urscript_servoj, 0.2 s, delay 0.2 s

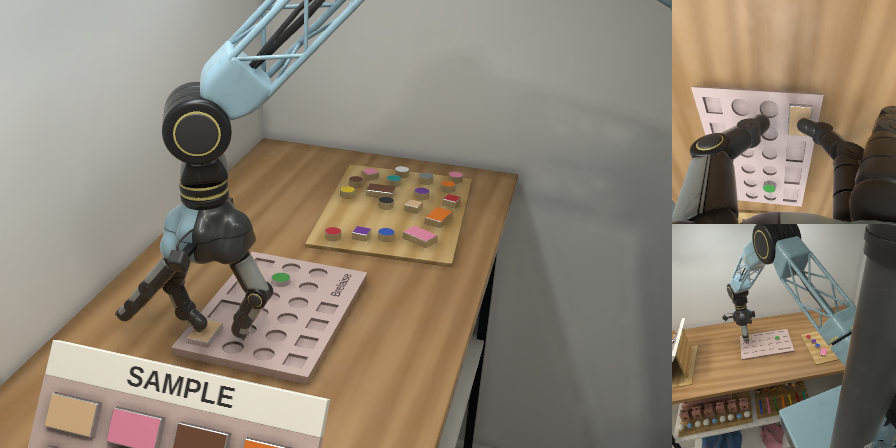R joints -12 55 2 81 0 47 26, 808 184 45, -6 2 -100, 97 -22 -6, 36, tips 0 -32 176, 30 123 159, 0 28 176, -30 124 157. Torso joints 534. Camera 583 1146 694, 7 -89 -46, -100 -9 3
servoj([-0.2047, 0.9678, 0.0409, 1.4054, -0.0063, 0.8273, 0.4584])
rq_move(194)
set_thumb([0.000, -0.032, 0.176])
set_index([0.030, 0.123, 0.159])
set_middle([0.000, 0.028, 0.176])
set_ring([-0.030, 0.124, 0.157])
set_torso([0.534])

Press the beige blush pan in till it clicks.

servoj([-0.2026, 0.9794, 0.0436, 1.3988, -0.0031, 0.8383, 0.4563])
rq_move(190)
set_thumb([0.000, -0.031, 0.176])
set_index([0.030, 0.125, 0.157])
set_middle([0.000, 0.030, 0.178])
set_ring([-0.030, 0.125, 0.157])
set_torso([0.533])
